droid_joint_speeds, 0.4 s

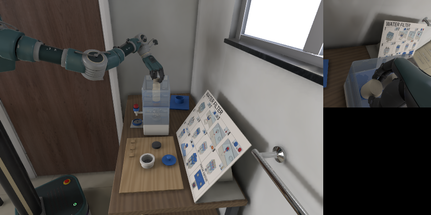R joints 66 24 -52 60 25 -101 103, 709 -242 266, 12 13 -98, 17 -98 -11, 34, tips 13 22 124, 24 70 126, 6 70 125, -10 40 60, -21 39 55. Torso joints 795. Base. Camera 138 -1043 628, 53 70 -49, 80 -60 0

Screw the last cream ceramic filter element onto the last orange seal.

[0.00, 0.05, -0.04, 0.06, 0.05, 0.03, -0.01, 0.65, -0.006, -0.036, 0.005, 0.003, 0.020, 0.003, 0.000, 0.016, 0.003, 0.000, 0.000, 0.004, -0.001, 0.000, 0.003, -0.001, 0.000, 0.000, 0.000]
